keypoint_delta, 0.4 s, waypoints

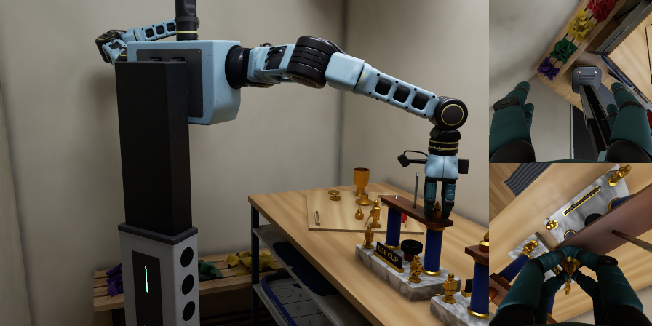R 426 349 977, 0 100 0, 29 0 96, 0, tips 19 -3 129, 19 3 129, -19 3 129, -19 -3 129. L -201 114 1784, 0 100 0, 85 0 -53, 112, tips 19 66 131, 19 -66 131, -19 -66 131, -19 66 131. Base. Camera 534, 0 23 97, 100 1 0

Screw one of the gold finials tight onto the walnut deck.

R500499500486501513512501488t499510495i500483490m500482490r500517490 L499500501500500500500500500 B500500500
